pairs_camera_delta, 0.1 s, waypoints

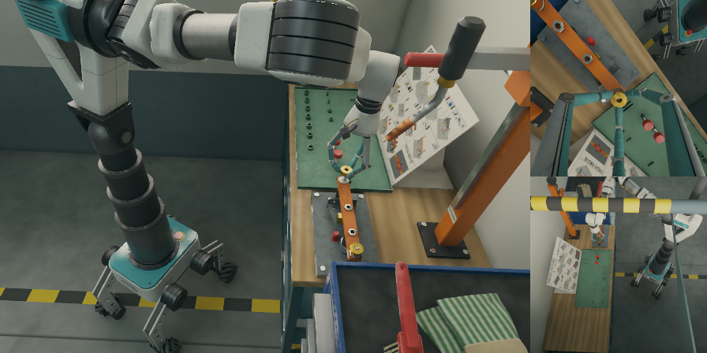R 220 -16 944, -8 71 70, -30 -69 66, 25, tips 0 -18 198, 16 10 198, -17 10 198. Base. Camera 1583, 2 -69 -72

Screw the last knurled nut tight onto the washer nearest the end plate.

position x=-1 y=+3 z=+4 rotation rx=+0.9 ry=+0.3 rz=-0.2 grip=-2 thumb thumb_x=+0 thumb_y=+25 thumb_z=-9 index index_x=-35 index_y=-21 index_z=-18 middle middle_x=+37 middle_y=-20 middle_z=-19 | base forward=+0 left=+0 turn_left=+0.0
